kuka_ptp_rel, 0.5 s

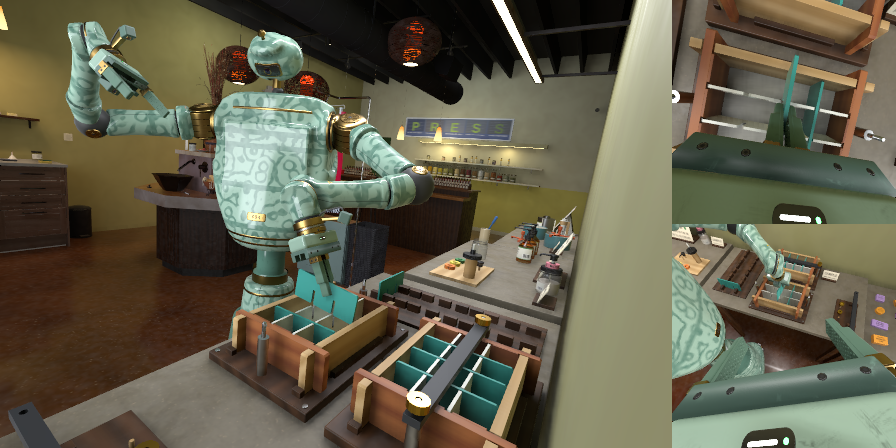R joints 73 58 -37 114 -90 96 -68, 396 -170 1329, 8 78 -62, 98 4 19, 110. L joints 59 47 -79 110 87 -127 -9, 435 295 975, 19 41 -89, 91 -42 0, 4. Torso joints 444. Base. Camera 1113 422 1245, -97 -18 -18, -20 98 10

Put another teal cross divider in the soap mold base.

L: PTP_REL {A1 -0.77, A2 -1.74, A3 -2.11, A4 -0.93, A5 -2.93, A6 -1.93, A7 2.79}
L: GRIP(0.2)
